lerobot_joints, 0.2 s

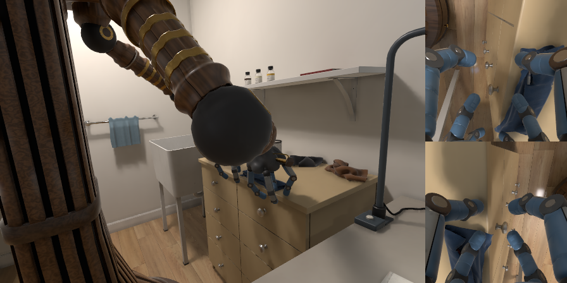R joints 81 46 -119 118 26 -83 -85, 530 -257 160, 25 -4 -97, -67 71 -21, 57, tips 0 -38 179, 38 0 178, 0 39 179, -38 0 179. L joints 23 60 -110 105 47 -80 -38, 523 -52 179, 14 -1 -99, 63 77 9, 83, tips 0 50 179, 52 0 179, 0 -52 179, -52 0 179. Torso joints 463. Base. Camera 0 -781 494, 48 86 -18, 86 -50 -7
{"right_j1.pos": 81.0, "right_j2.pos": 45.6, "right_j3.pos": -119.5, "right_j4.pos": 117.9, "right_j5.pos": 25.6, "right_j6.pos": -83.1, "right_j7.pos": -85.0, "right_grip.pos": 29, "right_thumb_x.pos": 0.0, "right_thumb_y.pos": -38.2, "right_thumb_z.pos": 178.9, "right_index_x.pos": 37.9, "right_index_y.pos": 0.1, "right_index_z.pos": 178.5, "right_middle_x.pos": 0.4, "right_middle_y.pos": 38.6, "right_middle_z.pos": 179.2, "right_ring_x.pos": -38.1, "right_ring_y.pos": 0.0, "right_ring_z.pos": 178.9, "left_j1.pos": 23.2, "left_j2.pos": 60.0, "left_j3.pos": -110.4, "left_j4.pos": 104.7, "left_j5.pos": 46.7, "left_j6.pos": -80.1, "left_j7.pos": -38.3, "left_grip.pos": 42, "left_thumb_x.pos": 0.0, "left_thumb_y.pos": 50.4, "left_thumb_z.pos": 179.5, "left_index_x.pos": 52.0, "left_index_y.pos": -0.2, "left_index_z.pos": 179.0, "left_middle_x.pos": 0.3, "left_middle_y.pos": -51.9, "left_middle_z.pos": 179.2, "left_ring_x.pos": -51.7, "left_ring_y.pos": -0.3, "left_ring_z.pos": 178.9, "t1.pos": 463.3, "forward.pos": 0.0, "left.pos": 0.0, "turn_left.pos": 0.0}

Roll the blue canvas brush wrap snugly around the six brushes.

{"right_j1.pos": 80.4, "right_j2.pos": 45.5, "right_j3.pos": -119.3, "right_j4.pos": 117.3, "right_j5.pos": 25.7, "right_j6.pos": -83.6, "right_j7.pos": -85.1, "right_grip.pos": 29, "right_thumb_x.pos": 0.0, "right_thumb_y.pos": -38.3, "right_thumb_z.pos": 178.9, "right_index_x.pos": 38.8, "right_index_y.pos": 0.1, "right_index_z.pos": 179.3, "right_middle_x.pos": 0.4, "right_middle_y.pos": 38.5, "right_middle_z.pos": 179.2, "right_ring_x.pos": -40.4, "right_ring_y.pos": 3.0, "right_ring_z.pos": 180.5, "left_j1.pos": 23.9, "left_j2.pos": 60.0, "left_j3.pos": -110.1, "left_j4.pos": 104.5, "left_j5.pos": 47.7, "left_j6.pos": -79.2, "left_j7.pos": -39.4, "left_grip.pos": 30, "left_thumb_x.pos": 0.0, "left_thumb_y.pos": 37.4, "left_thumb_z.pos": 179.5, "left_index_x.pos": 40.0, "left_index_y.pos": -0.2, "left_index_z.pos": 179.0, "left_middle_x.pos": 0.3, "left_middle_y.pos": -38.8, "left_middle_z.pos": 179.2, "left_ring_x.pos": -39.7, "left_ring_y.pos": -0.3, "left_ring_z.pos": 178.9, "t1.pos": 463.0, "forward.pos": 0.0, "left.pos": 0.0, "turn_left.pos": 0.0}
